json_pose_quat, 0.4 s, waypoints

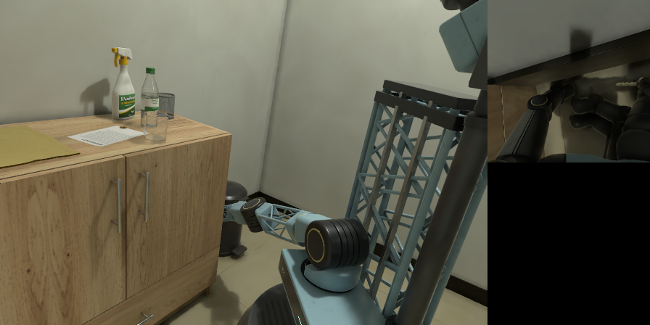R 565 -861 27, 47 -29 -83, -82 -50 -29, 0, tips 0 0 176, 30 123 158, 0 14 133, -30 14 133. Camera 470 762 1150, -15 -93 -34, -99 11 12
{"arm": {"position": [0.565, -0.861, 0.027], "rotation": [0.002, -0.816, 0.501, -0.288], "gripper": 0.000, "thumb": [0.000, 0.000, 0.176], "index": [0.030, 0.123, 0.158], "middle": [0.000, 0.014, 0.133], "ring": [-0.030, 0.014, 0.133]}}

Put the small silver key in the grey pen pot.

{"arm": {"position": [0.565, -0.862, 0.024], "rotation": [0.002, -0.816, 0.501, -0.289], "thumb": [0.000, -0.001, 0.176], "index": [0.030, 0.124, 0.157], "middle": [0.000, 0.015, 0.133]}}
